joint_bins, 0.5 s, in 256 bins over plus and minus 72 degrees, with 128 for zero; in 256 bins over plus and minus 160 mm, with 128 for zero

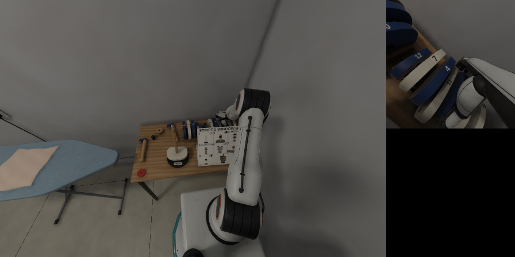R joints 20 52 89 49 13 -82, 726 -205 63, -7 -13 -99, 99 11 -9, 136, tips 21 -48 153, 30 178 154, 6 179 155, -18 179 150, -43 174 123. Torso joints 578. Base. Camera 19 146 920, 64 -8 -77, -13 -99 0

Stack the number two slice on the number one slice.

127 131 121 114 130 142 254 128 123 123 128 113 141 128 113 141 128 112 140 129 114 140 128 128 128 128
